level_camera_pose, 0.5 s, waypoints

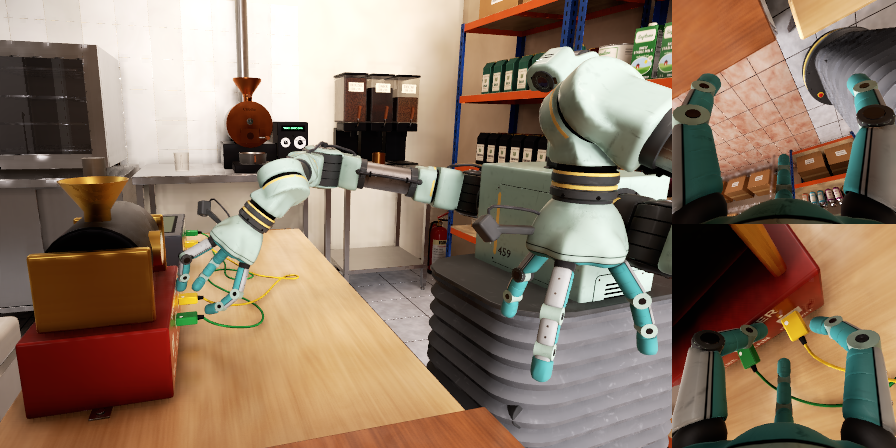R -236 287 736, -62 76 -16, 56 58 58, 57, tips 0 -29 144, 36 21 147, -33 19 147. L 247 222 450, 0 100 0, -36 0 93, 142, tips 0 82 147, 71 -41 147, -71 -41 147. Base. Camera 1209, 0 22 98, 100 -1 0
R441572434438576484556558558057t500500500i500500500m500500500 L562556363500600500464500593142t500500500i500500500m500500500 B500500500

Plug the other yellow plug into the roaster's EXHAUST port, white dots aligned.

R459551439437576484556559558092t500475502i509506500m488507499 L561556362
